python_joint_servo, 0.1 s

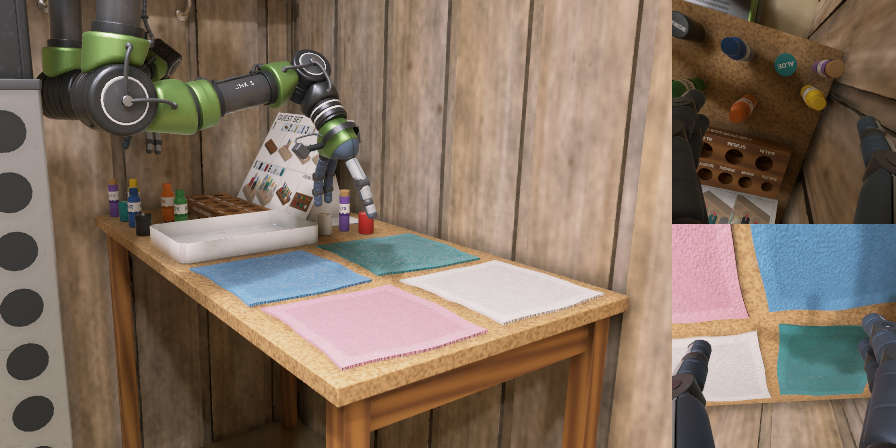R joints -2 -15 118 -40 -93 -90, 399 -280 948, 17 0 -98, 0 100 0, 126, tips 0 -75 146, 12 74 147, -12 74 147. L joints 36 -11 122 -40 -96 -129, 272 458 992, -17 -3 -99, -16 99 0, 126, tips 0 75 145, 12 -74 147, -12 -74 147. Torso joints 763. Base. Camera -261 -1185 1167, 56 80 -22, 82 -58 1
right.servo_j([-0.040, -0.269, 2.051, -0.706, -1.622, -1.565])
right.gripper.move(0.126)
right.move_thumb(0.000, -0.075, 0.146)
right.move_index(0.012, 0.074, 0.147)
right.move_middle(-0.012, 0.074, 0.147)
left.servo_j([0.626, -0.201, 2.123, -0.690, -1.671, -2.259])
left.gripper.move(0.126)
left.move_thumb(0.000, 0.075, 0.145)
left.move_index(0.012, -0.074, 0.147)
left.move_middle(-0.012, -0.074, 0.147)
torso.move(0.763)
base.move(0.000, 0.000, 0.000)

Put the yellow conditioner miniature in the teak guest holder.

left.servo_j([0.630, -0.198, 2.118, -0.692, -1.673, -2.256])
left.gripper.move(0.111)
left.move_thumb(0.000, 0.063, 0.145)
left.move_index(0.012, -0.062, 0.147)
left.move_middle(-0.012, -0.062, 0.147)
